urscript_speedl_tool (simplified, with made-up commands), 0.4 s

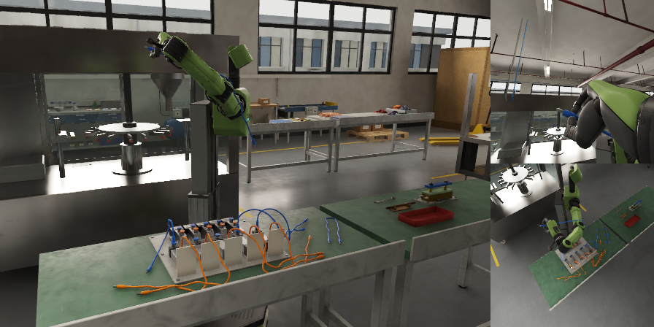R -352 -48 1556, -63 44 64, 15 -73 66, 0, tips 19 35 106, 19 56 107, 7 45 62, -11 44 55. Base. Camera 1629, 0 24 97, 100 -1 0

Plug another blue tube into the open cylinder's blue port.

speedl(in_tool([-0.010, 0.001, -0.014, 0.00, 0.01, 0.00]), a=5)
rq_move(255)
set_thumb([0.000, 0.000, 0.000])
set_index([0.000, -0.001, 0.004])
set_middle([0.000, 0.000, 0.002])
set_ring([0.000, -0.002, 0.000])
set_base([0.112, -0.003, -0.167])
